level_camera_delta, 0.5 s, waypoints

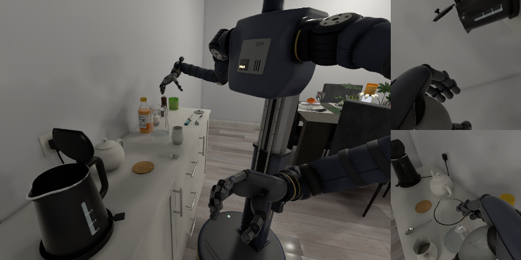R -138 207 1127, 31 72 -62, -89 -1 -45, 96, tips 15 -12 123, 21 106 124, 4 106 125, -13 107 122, -28 104 102. L 70 276 230, -54 14 -83, 83 26 -50, 46, tips 15 -16 124, 21 -78 125, 4 -77 125, -12 -78 122, -28 -80 109. Camera 498, 1 39 92, 100 -2 0

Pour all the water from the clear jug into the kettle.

R506501508500500499500 L499500500500500500501t500500500m500500500r500500500l499500500
